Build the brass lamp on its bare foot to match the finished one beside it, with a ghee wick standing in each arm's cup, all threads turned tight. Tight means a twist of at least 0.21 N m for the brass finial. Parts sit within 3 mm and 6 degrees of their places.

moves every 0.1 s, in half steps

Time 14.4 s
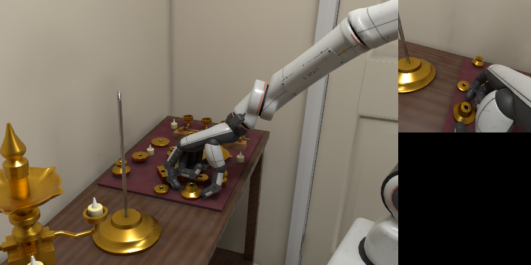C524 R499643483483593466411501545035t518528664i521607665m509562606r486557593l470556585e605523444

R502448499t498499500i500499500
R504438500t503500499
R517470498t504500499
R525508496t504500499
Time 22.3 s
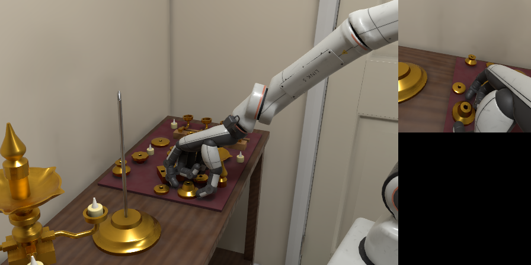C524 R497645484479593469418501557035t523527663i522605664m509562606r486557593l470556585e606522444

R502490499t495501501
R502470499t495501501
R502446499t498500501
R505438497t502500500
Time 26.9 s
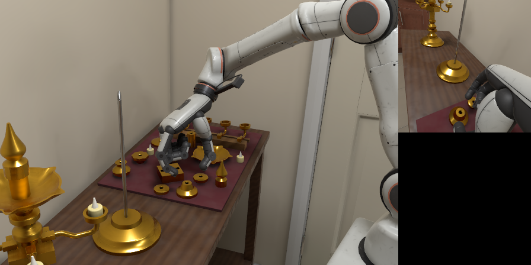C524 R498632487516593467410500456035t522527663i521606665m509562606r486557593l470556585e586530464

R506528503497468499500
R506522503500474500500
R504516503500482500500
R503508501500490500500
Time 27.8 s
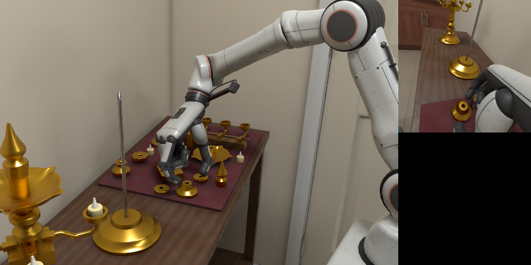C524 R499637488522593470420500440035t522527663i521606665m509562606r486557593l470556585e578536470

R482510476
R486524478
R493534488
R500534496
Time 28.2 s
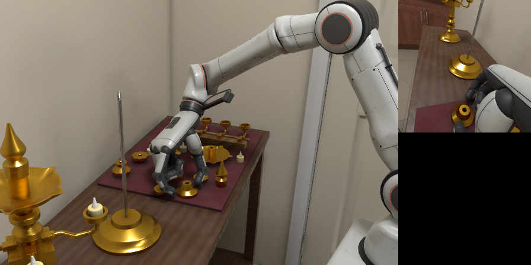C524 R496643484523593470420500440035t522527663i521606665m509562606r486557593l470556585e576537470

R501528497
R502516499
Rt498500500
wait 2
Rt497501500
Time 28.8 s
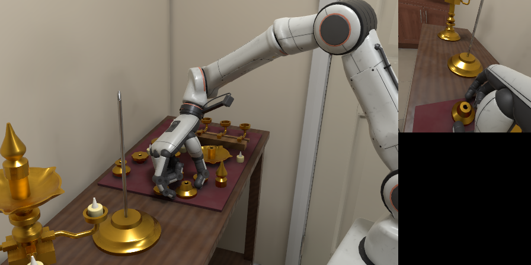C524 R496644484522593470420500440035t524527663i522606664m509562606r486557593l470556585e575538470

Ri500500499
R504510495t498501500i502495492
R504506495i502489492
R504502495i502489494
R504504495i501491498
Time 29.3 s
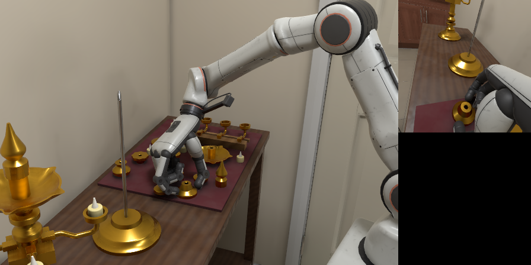C524 R497644484523593470420500440030t522527662i524596657m509562606r486557593l470556585e575537470

R504504495t499505499i500497499m500500499
R504502498t500507499i500499499m500500497r500500498l500500498
R504500498t501509495i500498499m500500496r500500497l500500497
hold
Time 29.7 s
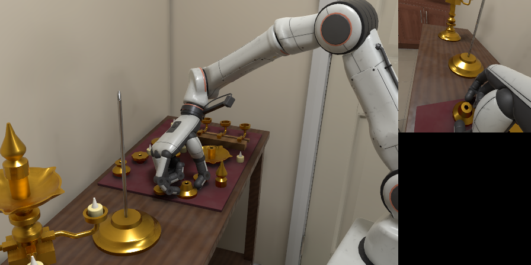C524 R497645483522593470420500440027t523530660i524595656m509562602r486557591l469556582e575537470

Ri501496499m500500498r500501498l501501498
hold
hold
hold
hold
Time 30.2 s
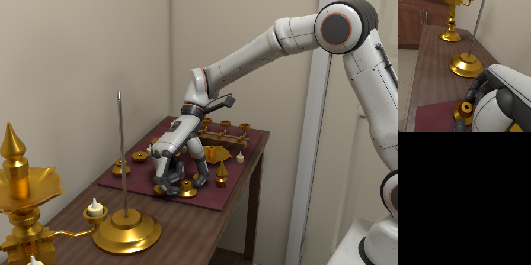C524 R497645483522593470420499440027t523530659i525595656m509562601r486558590l470557581e576537470

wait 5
R502498499t501505499i500496499m500500499r499500499
R502496499
hold
hold
Rt501506497i500497499r500500499l500500499
hold
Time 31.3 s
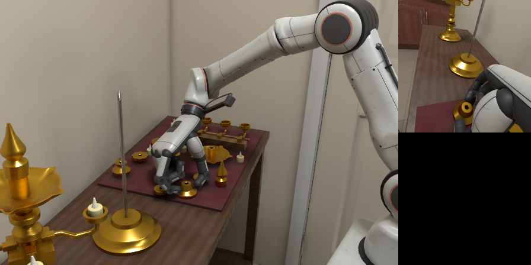C524 R497644483522593470420499440026t523530659i524593655m509562600r486558589l470557581e576537470

Rt501507497i501495499m500501498r500501498l500500498
hold
hold
Rt501508498i501495499m500500499r500500499l501500499
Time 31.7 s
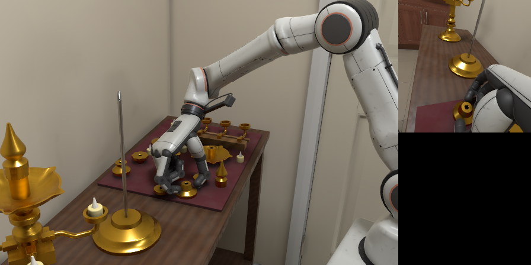C524 R497644483522593470420499440026t524530658i525592655m509562598r486558587l470557578e576537470

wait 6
R502498499
hold
R502496499t501509497i500495498m500500499r500501499
R502498499
hold
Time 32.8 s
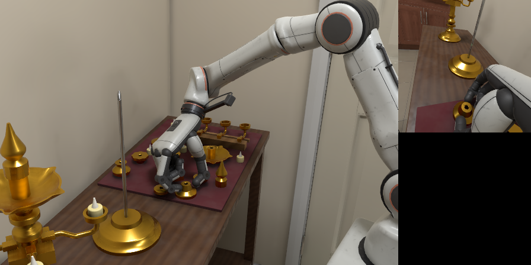C524 R497644483522593470420500440019t525535656i525590654m509562597r486559586l470557578e576537470

Rt500504498i501496500
Rt499502498i500497500m500500501r500499501l500500501
Rm500500502r500499502
Rt499503499i500496499l501500502
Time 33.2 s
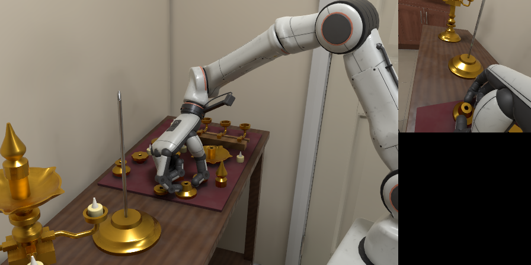C524 R497644483522593470420500440018t525536654i525589655m509562598r486558587l469557579e576537470

hold
hold
R502500499
R502498499
hold
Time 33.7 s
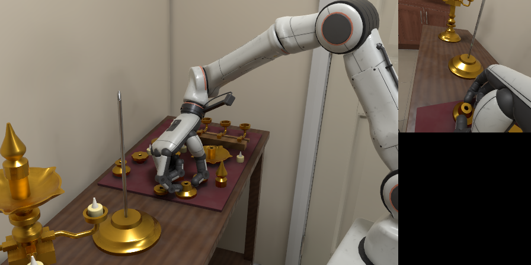C524 R497643483522593470420500440017t525537654i525589655m509562599r486558588l470557580e576537469

R503498501t500503500i501495499m500500502r500500501
Rm500500501
Rr500500499l500500499
Rm500500498
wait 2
R502498499t500502500i500498499m500500501
Rt500500499i500501500
R502496499t500499500
Rt500497500i500502500
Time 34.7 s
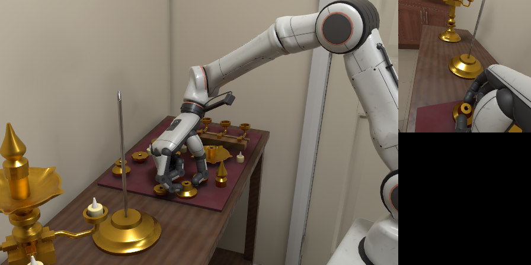C524 R497643483522593470420500440016t525537654i525589656m509562599r486558588l470557579e576537469

R502494499t499495500i499508500m500500502r500500502l500500502
R502492499t498491506i498513503m500500504r500500503
R503480501t496491510i497514508m500500505l501499504
R506466506t495495507m500500504r500500503l501499503
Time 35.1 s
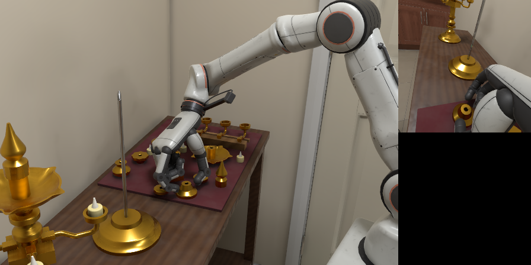C524 R497641483522593470420500440031t523529660i523601660m509562603r486558590l469556582e577536469

R510462515t498499502i498504505r500500503
R514470522t500501500m500500501l500500502
R510484515m500500501r500499502l500500501
R505494504t501500500
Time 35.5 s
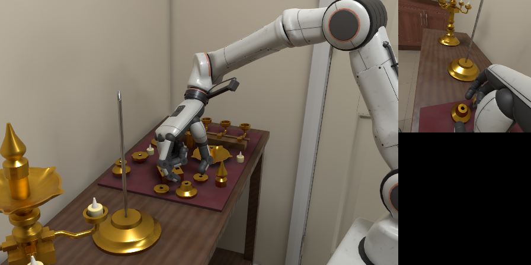C524 R499635487522593470420499441034t521528663i522605664m509562605r486558593l470556584e579535469

hold
hold
R494506489
R489516479
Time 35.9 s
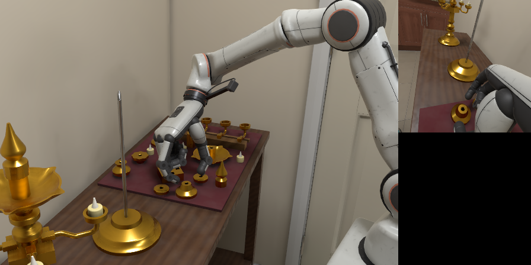C524 R498636485522593470420500440035t522528663i522605665m509562605r486557594l470556584e578535469

R489528481
R494534489
R500534496
R504526498
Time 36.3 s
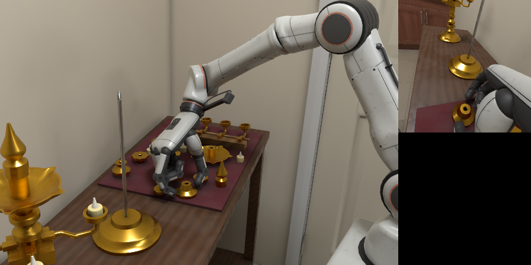C524 R497643483523593470420500440035t522528663i522605665m509562605r486557594l470556584e576537469

R503514501
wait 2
R502500499
Rt500502496i501498495
R504504498t501508492i502492492
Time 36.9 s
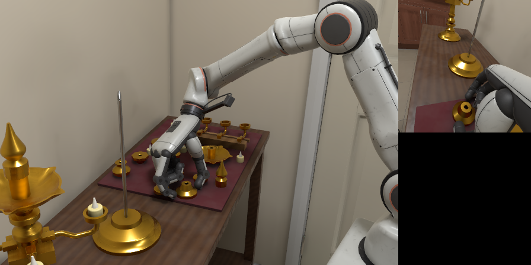C524 R497644483522593470420500440034t522528662i522604663m509562605r486557594l470556584e575537470

R505506497t502512493i503489493
Rt499498502i502490496
Rt499499503i500499500
Rt499508500i501492497m500500496r499501497l500500497
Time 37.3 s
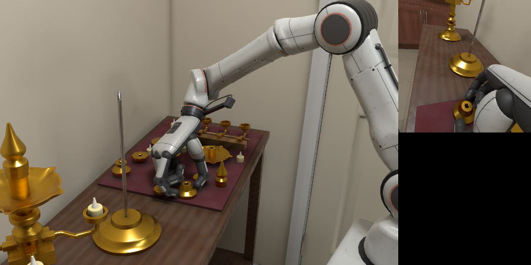C524 R497645483522593470420500440029t523530659i524598658m509562605r486557594l470556584e575537470

R504498498t501520495i502488495m500499495r500500496l501501496
Rt501521494i502484494r500500496
R502498499t501520492i503483492m500500495r500500496l501501496
Rm500500495r500500496
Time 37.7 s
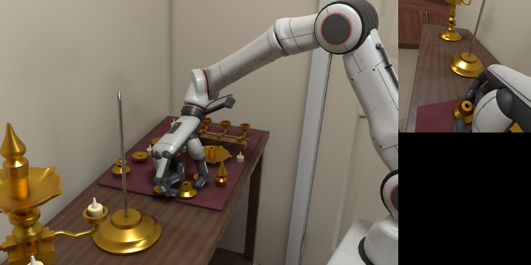C524 R497645483522593470420500440027t523532659i523599658m509561600r486557589l470557580e576537470

Rr500500496l501501497
Rm500500496r500501496l500501497
R502496499m500500496r500501496l500501497
hold
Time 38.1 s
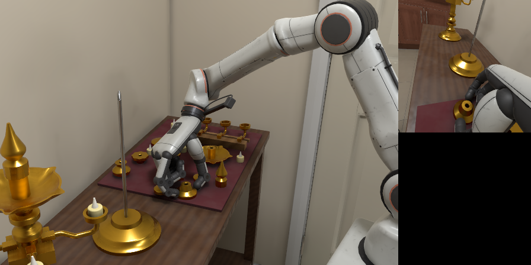C524 R497645483522593470420500440027t523532659i524599658m509562594r486558584l470558576e576537470

Rm500501496r499501496l500501497
hold
hold
Rm500502498r500502499l500501499
hold
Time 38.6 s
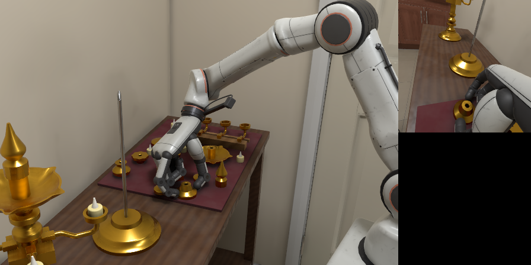C524 R497645483522593470420500440028t523532659i524599658m509564589r486559580l469559573e576537470

hold
R502472499500502500500r499502499
R500444500500504500500
R496418497500510500500
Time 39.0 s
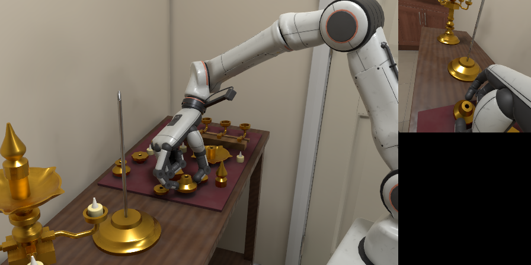C524 R497638483521593469418500442028t523532659i524599658m509564589r485561580l469560572e578535468

R491402491500518500500
R477394478500524500500
R466398466500526500500
R460404460500524500500t502520492i502484493
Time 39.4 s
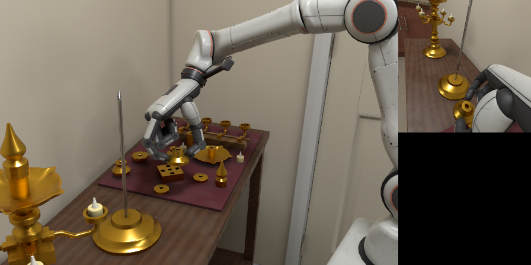C524 R491616477516593466409500458028t523532659i524599658m509564589r485561580l469560572e586529460

R459404463500524500500
R459400463500526500500
R461402462501524502500
R462400459499524503500
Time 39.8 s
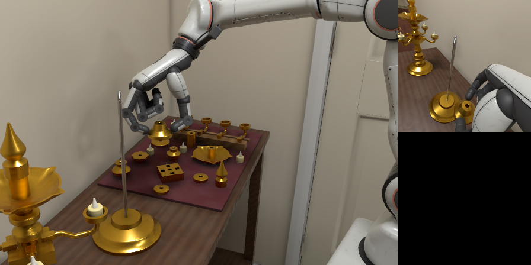C524 R481596469510593464403501475028t523533659i523600658m509564589r485561580l469560572e592526452

R462402459498526501500
R461404462500526500500
R461402462501526502500
R461402462501526502500
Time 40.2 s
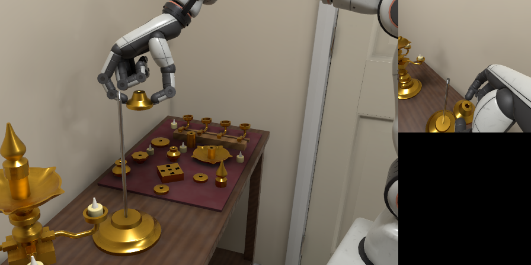C524 R472575460503593463400501495028t523533659i523600658m509564589r485561580l469560572e595524447

R465408465501524502500
R472424470499520503500
R481444478499514503500
R490470490
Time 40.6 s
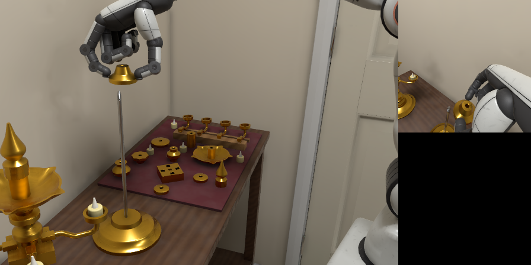C524 R465561455497593463400500508028t524533659i523600658m509564589r485561580l469560572e595524445

hold
hold
hold
hold
hold
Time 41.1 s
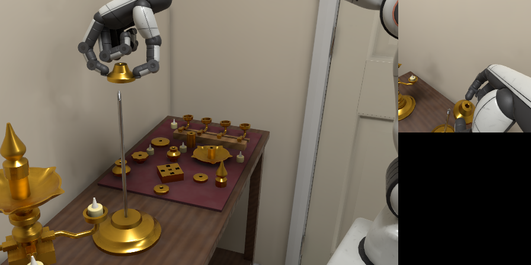C524 R465561454497593463400500508028t524533659i523600658m509564589r485561580l469560572e594524445

hold
R505494502
hold
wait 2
R502498474
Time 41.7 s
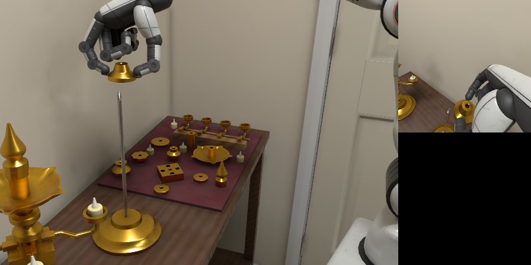C524 R465561455497593462400500508028t524533659i523600658m509564589r485561580l469560572e595524445

R501502452497502499500
R503506451
R502512470498500501500
R504516486
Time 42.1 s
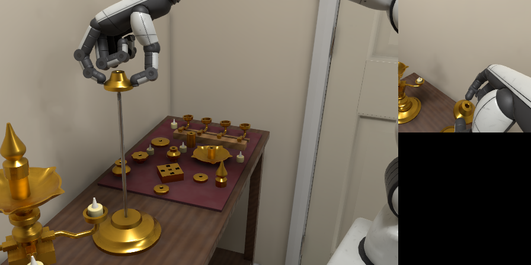C524 R465563446497592461400500508028t524533659i523600658m509564589r485561580l469560572e597524443

R504522498
R503540501
R503562501
R503586501
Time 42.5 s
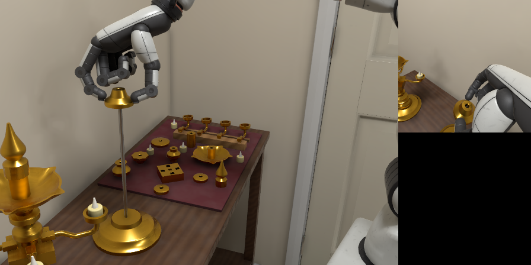C524 R465573445497592461400500508028t524533659i523600658m509564589r485561580l469560572e598523443

R503600501
R503608501
R503608501i503484494
R503610501
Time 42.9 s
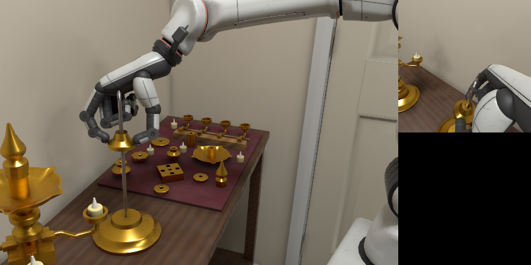C524 R465596445497592461400500508028t524533658i523600658m509564589r485561580l469560572e597524443

R503610501
R503610501
R501608502
R503600501
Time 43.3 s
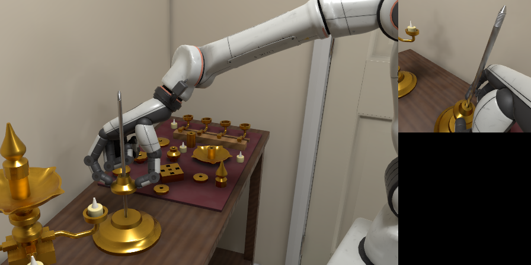C524 R465621445497592461400501508028t524533658i524600658m509564589r485561580l469560572e591525445

R503588501
R502558499
R503534501
R503510501
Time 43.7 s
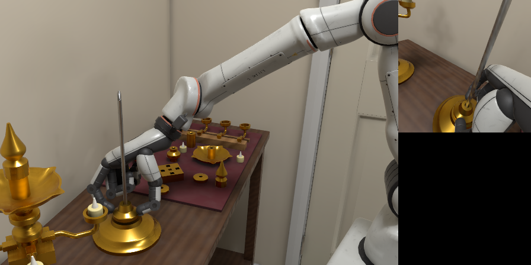C524 R465635445497592461400500508028t524533658i524600658m509564589r485561580l469560572e586527447

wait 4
R500496500
hold
Rt501520491i502484494
hold
hold
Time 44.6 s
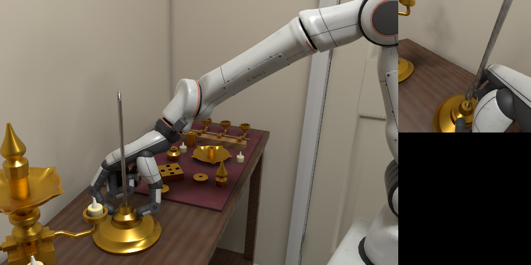C524 R465636445497592461400500508028t523533658i523600658m509564589r485561580l469560572e585527447

Rt501511497i501492498
R501494502t501500500i501500500
Rt500499502i500501502
R501492502t498498504i500502504
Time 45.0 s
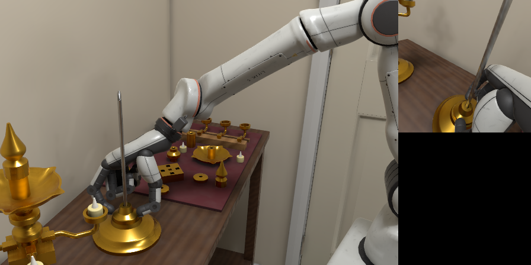C524 R465635445497592461400500508029t523532659i524601659m509564589r485561580l469560572e585527447

R503492501t500498505i499503506
R504490503t498499503i499503504m500498505r500499502l500499502
R505480518t498498501m500499508r500500505l501497507
R505470538i499502500m500499508r500498505l501498505
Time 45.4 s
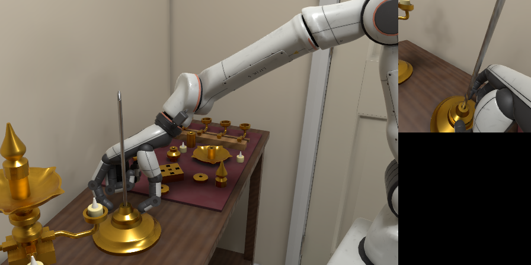C524 R465632448497592461400500508032t521530663i522604664m509563595r485560583l469558577e586527447

R507470560t498498500m500500509r500497509l501498507
R511474578t501498500m500500508r500499505l500500504
R514482593500498500500m500499507r500501505l500500502
R514486602r500500503l501500502
